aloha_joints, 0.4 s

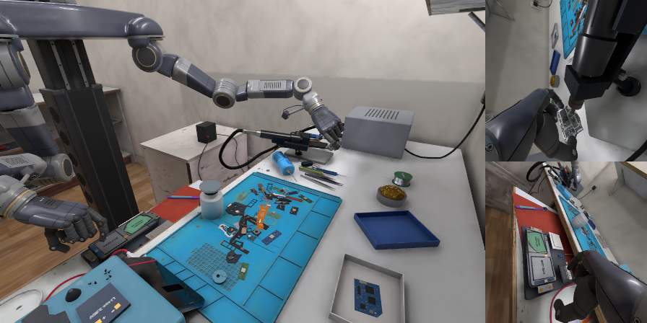R joints 20 -6 18 116 46 -94 -77, 360 -254 762, 20 1 -98, 66 74 14, 42, tips 15 7 117, 15 85 119, 7 43 74, -10 40 66, -21 39 59. L joints 39 64 -34 32 68 -57 -104, 709 448 817, 49 30 -82, -53 85 0, 39, tips 15 -10 113, 16 -82 112, 6 -45 63, -10 -43 56, -22 -42 51. Torso joints 505. Base. Camera 881 -358 1149, -52 73 -45, 82 57 -4
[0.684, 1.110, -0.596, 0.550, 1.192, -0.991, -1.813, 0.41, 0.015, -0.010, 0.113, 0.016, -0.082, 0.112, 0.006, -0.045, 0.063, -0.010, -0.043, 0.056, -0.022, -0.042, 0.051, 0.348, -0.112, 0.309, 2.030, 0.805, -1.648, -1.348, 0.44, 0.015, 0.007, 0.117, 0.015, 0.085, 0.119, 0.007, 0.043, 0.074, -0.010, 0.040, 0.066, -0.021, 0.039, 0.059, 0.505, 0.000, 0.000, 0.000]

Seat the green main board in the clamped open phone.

[0.681, 1.111, -0.596, 0.548, 1.191, -0.989, -1.812, 0.24, 0.016, -0.028, 0.109, 0.018, -0.065, 0.107, 0.006, -0.045, 0.063, -0.010, -0.042, 0.056, -0.022, -0.042, 0.051, 0.348, -0.112, 0.309, 2.030, 0.805, -1.648, -1.348, 0.43, 0.015, 0.008, 0.117, 0.015, 0.085, 0.119, 0.007, 0.043, 0.074, -0.010, 0.040, 0.066, -0.021, 0.039, 0.059, 0.505, 0.000, 0.000, 0.000]
